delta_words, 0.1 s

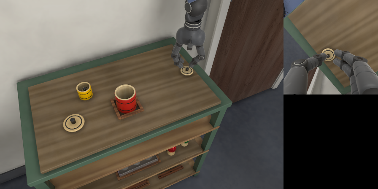R 175 660 738, -1 100 0, -97 -1 24, 21, tips 0 -24 177, 15 19 178, -15 19 178. Base. Camera 746, -2 76 65, 100 2 0

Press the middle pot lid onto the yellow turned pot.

R right 14 down 9 away 4 tipaway 0 close 4t500501499i500498500m500497500 B500500500
